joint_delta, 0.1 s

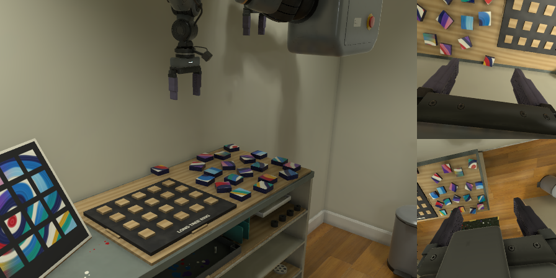R joints 138 33 -116 119 -73 35 172, 407 -157 508, 0 0 -100, 0 -100 0, 94. L joints 117 54 -126 128 -70 4 157, 375 273 319, 0 0 -100, 4 100 0, 94. Torso joints 737. Base. Camera -545 1195 577, 63 -71 -31, -75 -66 1

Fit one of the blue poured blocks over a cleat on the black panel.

L464455504504526472442470 B500500500
